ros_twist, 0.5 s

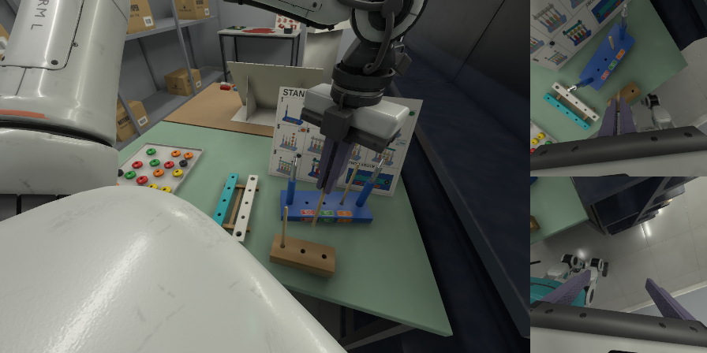R 250 -340 287, 0 0 -100, 0 -100 0, 128. L 391 162 224, -1 0 -100, 0 -100 0, 7. Base. Head 46 44. Camera 127 59 493, 50 52 -69, 72 -70 0

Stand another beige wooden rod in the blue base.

right_twist: {linear: {x: 0.000, y: 0.000, z: 0.000}, angular: {x: 0.00, y: 0.00, z: 0.00}}
right_gripper: {position: 0.128}
left_twist: {linear: {x: 0.202, y: 0.058, z: -0.048}, angular: {x: 0.00, y: 0.00, z: 0.00}}
left_gripper: {position: 0.000}
cmd_vel: {linear: {x: 0.000, y: 0.000}, angular: {z: 0.000}}
head: {pan: 0.00, tilt: 0.00}
